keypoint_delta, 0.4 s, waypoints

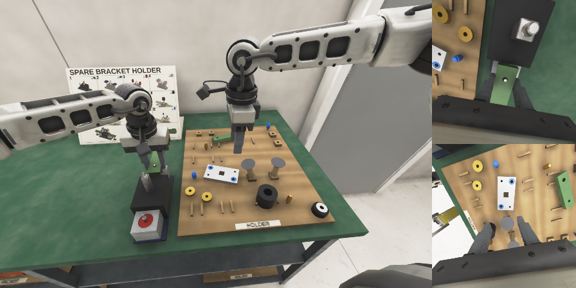R 54 285 347, 0 100 -1, -4 1 100, 52. L -182 370 343, 0 100 0, -99 0 -10, 36. Base. Head -20 40. Camera 1257, 0 65 76, 100 0 0

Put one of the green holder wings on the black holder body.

R500500500 L500508501535501503464501496 B500500500
